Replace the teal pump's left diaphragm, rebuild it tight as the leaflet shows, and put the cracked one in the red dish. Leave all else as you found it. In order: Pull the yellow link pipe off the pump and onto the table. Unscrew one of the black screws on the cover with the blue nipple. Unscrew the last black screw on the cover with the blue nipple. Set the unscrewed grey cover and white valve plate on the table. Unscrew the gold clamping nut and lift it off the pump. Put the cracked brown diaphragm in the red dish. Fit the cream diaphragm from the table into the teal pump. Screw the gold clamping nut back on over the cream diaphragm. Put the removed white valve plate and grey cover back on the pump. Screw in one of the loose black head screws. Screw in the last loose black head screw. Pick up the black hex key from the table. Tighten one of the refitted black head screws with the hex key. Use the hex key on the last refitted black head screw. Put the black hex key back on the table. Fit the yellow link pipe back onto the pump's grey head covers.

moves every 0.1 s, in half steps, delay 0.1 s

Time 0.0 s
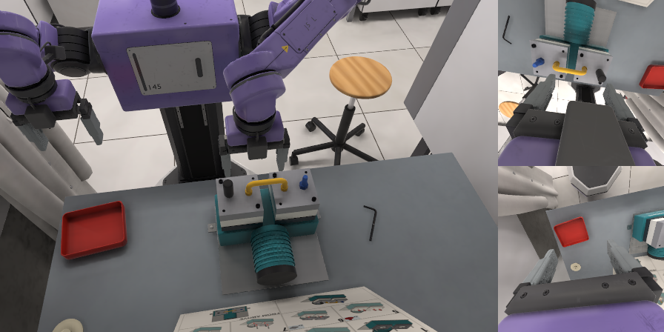C555 R415630355500600500599500513094e343590396 L503641347500600500401500487094e551579416

hold
B500500502
B500500508
B500500516
B500500524
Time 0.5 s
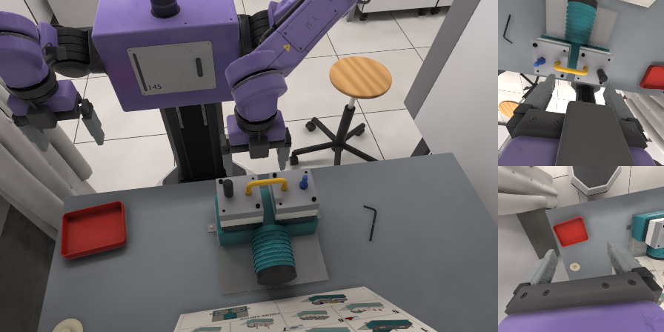C555 R416630355500600500599500515094e344590395 L505641348500600500401500485094e551579417

B500500532
R503500499 L502500501 B500500539
L502500501 B500500546
B500500552
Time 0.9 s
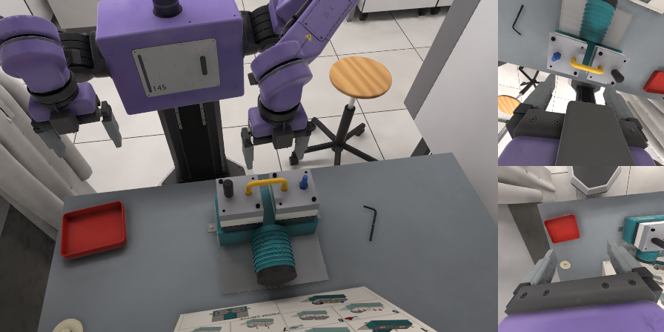C555 R427630352500600500597500524094e349590386 L515641354500600500403500475094e555579426

L504500502 B500500559
B500500564
B500500569
B500500574
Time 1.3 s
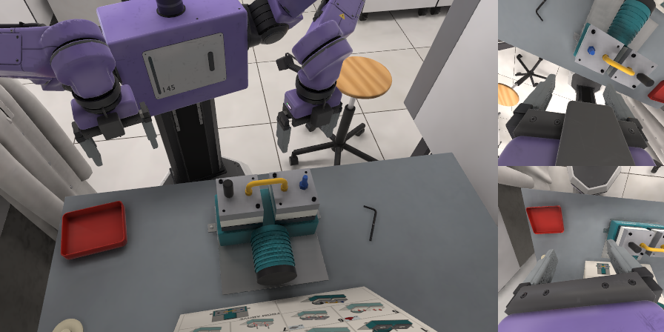C555 R445630349500600500591500541094e363590370 L532641367500600500409500459094e558579444

R502500501 B500500578
B500500580
B500500582
B500500585
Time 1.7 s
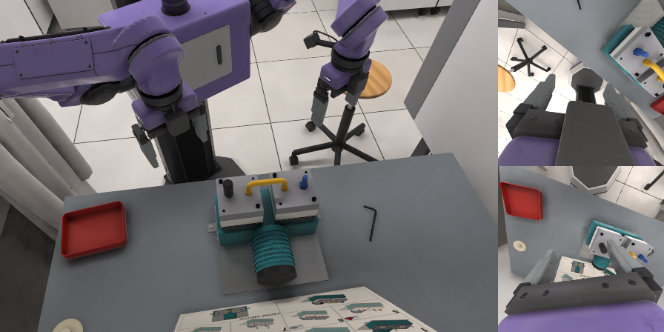C555 R470630351500600500579500561094e384589353 L551641389500600500421500439094e558579469

B500500586
B500500586
B500500585
B500500584
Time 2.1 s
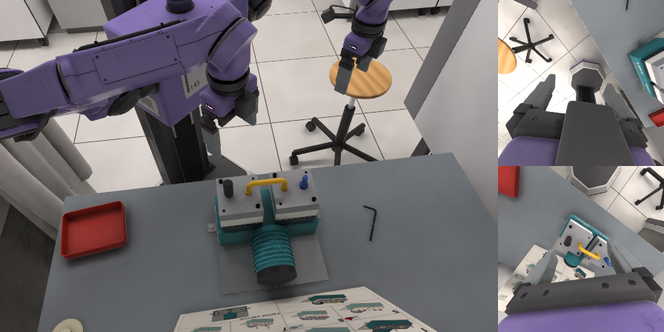C555 R496630360500600500561500579094e412589340 L564641416500600500439500421094e551579496

B500500582
B500500579
B500500575
B500500571
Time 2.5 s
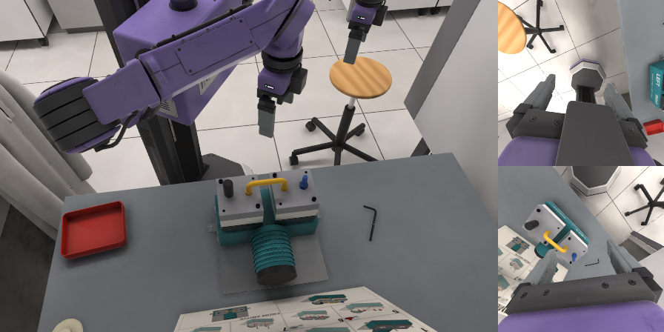C555 R517630374500600500541500591094e441589334 L570641445500600500459500409094e539579519

B500500566
B500500560
R498498499 B500500554
B500500548
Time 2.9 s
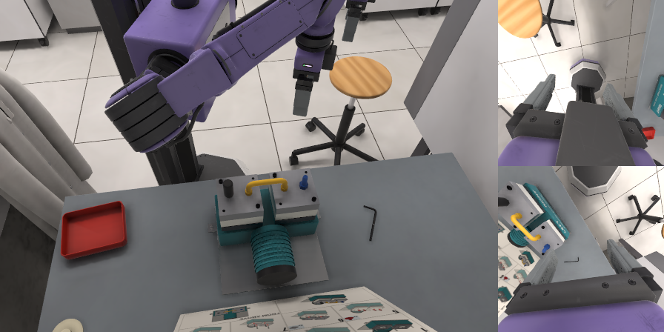C555 R532630388500600500523500597094e465589335 L570641468500600500477500403094e524579535

B500500542
R498500499 B500500534
L499500497 B500500526
B500500518
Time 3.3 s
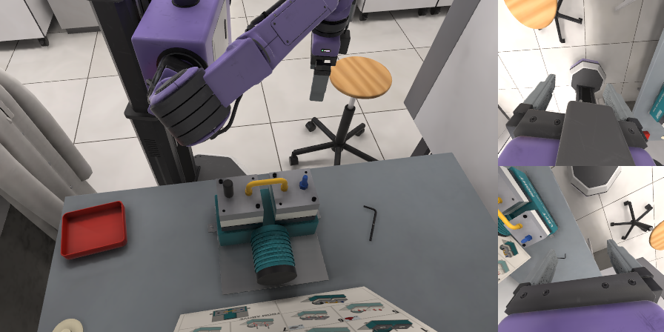C555 R539630398500600500511500599094e480589338 L568641482500600500489500401094e514579544

R499500497 B500500511
B502500504
L501498498 B511500500
B524500499
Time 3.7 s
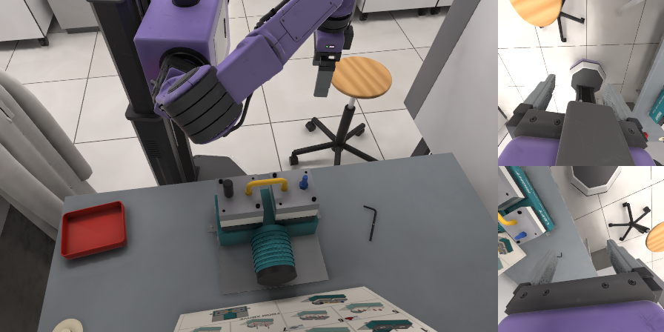C555 R540630400500600500508500600094e485589339 L567641485500600500492500400094e510579546

B538500500
B549500500
B557500499
B561500499
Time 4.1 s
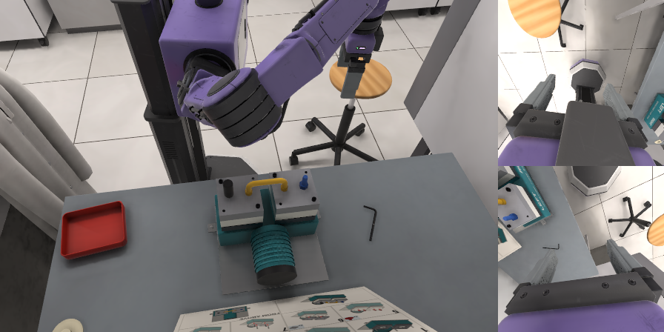C555 R558630399500600500508500600094e499590337 L585641483500600500492500400094e525579545

B561500500
L498500499 B558500500
B551500500
B541500500
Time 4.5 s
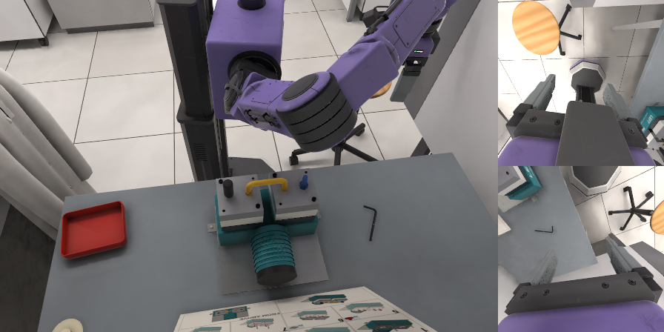C555 R583630396500600500509500600094e525589335 L610641481500600500492500400094e550579543

B528500500
B513500500
B503500497
B499500490
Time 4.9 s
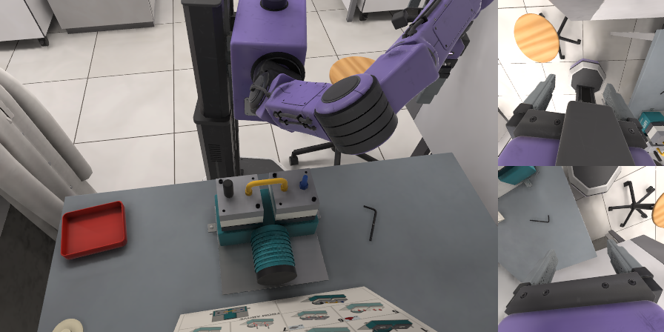C555 R594631395499600500509500600094e537589334 L621641480500600500492500400094e563579541

B499500481
B500500471
R502502496 L504502497 B500500463
B500500455
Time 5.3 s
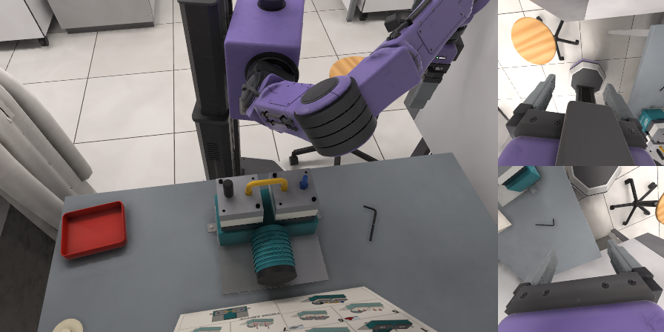C555 R589630390500600500515500599094e531589333 L621641472500600500485500401094e567579538

B500500448
L496498498 B500500441
B500500436
R501500498 B500500430
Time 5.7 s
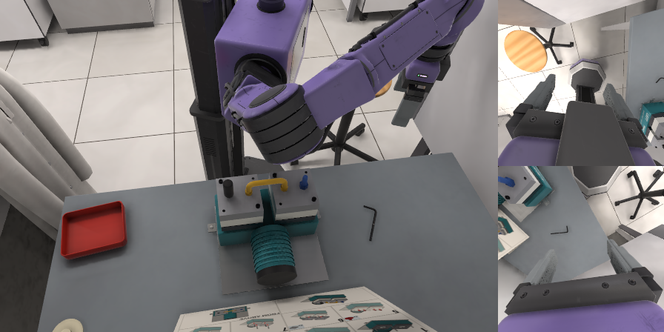C555 R578630377500600500530500595094e513590330 L623641453500600500470500405094e580579528

R499500497 L501500498 B500500425
B500500421
B500500419
B500500417
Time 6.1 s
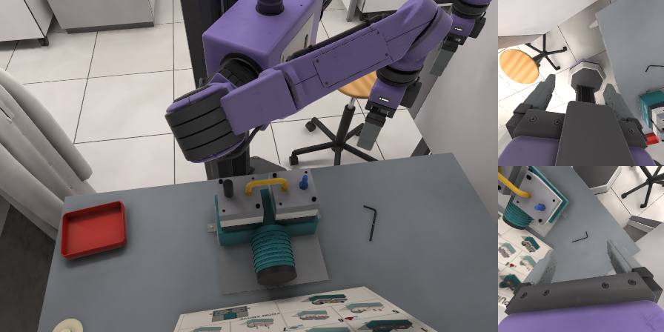C555 R559630361500600500551500586094e486590330 L620641426500600500449500414094e595579509

B500500416
B500500416
B500500416
B500500418
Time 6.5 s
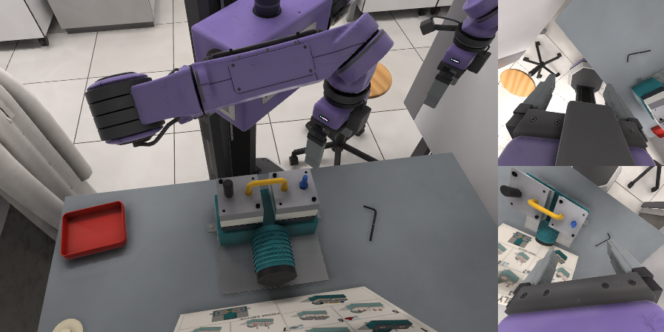C555 R536630350500600500570500571094e457590338 L611641397500600500430500429094e606579484

B500500421
B500500425
B500500429
B500500434
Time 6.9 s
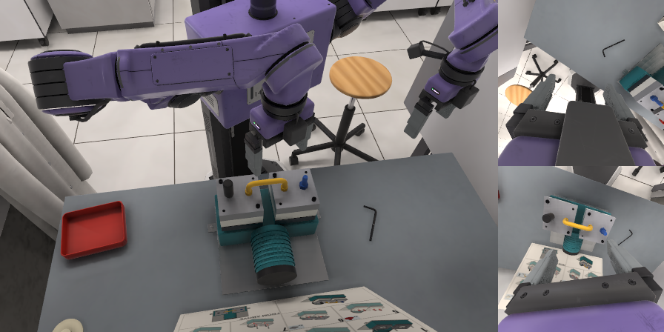C555 R511630345500600500585500553094e432590351 L595641374500600500415500447094e611579459

B500500440
B500500447
R502500501 B500500455
B500500463
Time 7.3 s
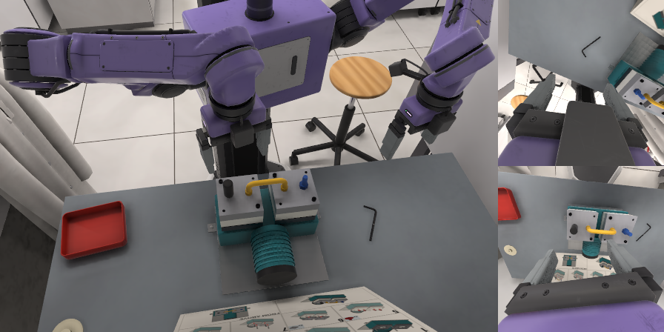C555 R493630345500600500593500538094e415590366 L581641359500600500407500462094e610579439

B500500471
L502500501 B500500479
R502500501 B500500488
L504500502
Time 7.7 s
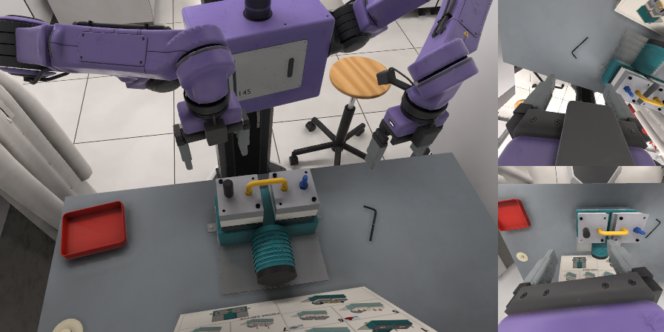C555 R485630346500600500595500530094e408590374 L573641353500600500405500470094e609579429

R504498500
hold
hold
hold
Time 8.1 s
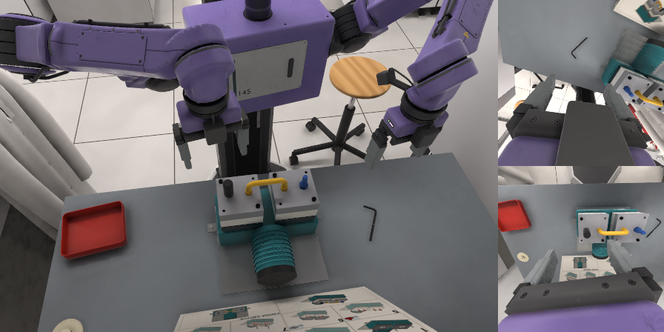C555 R485630346500600500595500530094e407589375 L573641353500600500405500470094e609579429

hold
R511506501500484500460
R523514503500464500460
R546526504500430500460
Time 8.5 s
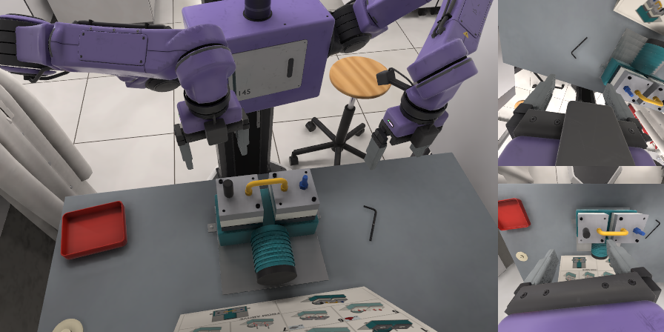C555 R486630346500600500594500534076e408589374 L573641353500600500405500470094e609579429

R561538505500402500478e542520447
R576546507500382500500e553530435
R582550508500372500500e560538430
R582550508500368500500e565542430
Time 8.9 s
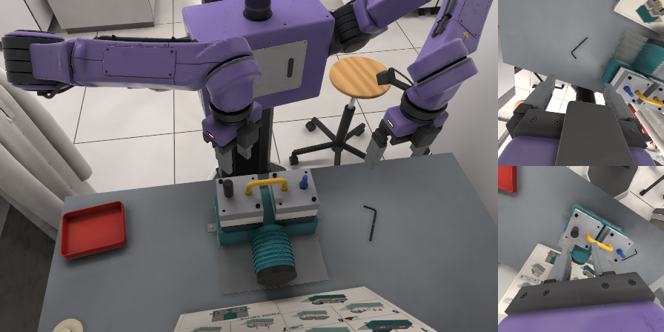C555 R496636347500600500564500577039e414592367 L573641353500600500405500470094e609579429

R579548508501372498500e563544436
R566540508501394498500e554540450
R549530506499422497500e542532464
R529518504499454497500
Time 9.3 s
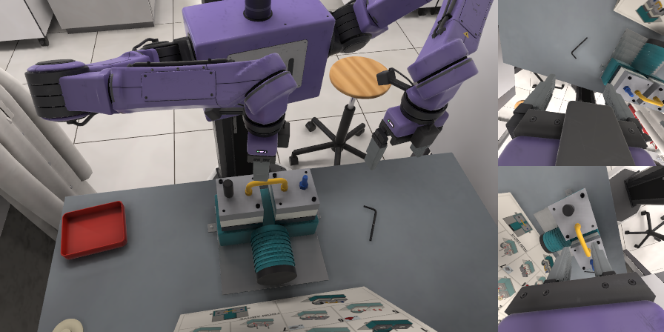C555 R508644348499600501501499600039e424598357 L574641353500600500405500470094e609579429

hold
hold
R500500500500498500500
R500500500
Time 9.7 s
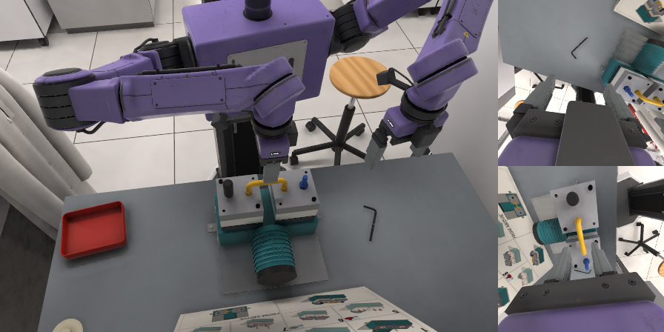C555 R510646349500600500487500599039e427601354 L573641353500600500405500470094e609579429

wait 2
R500508500
R500518500
R499536502
R499548502
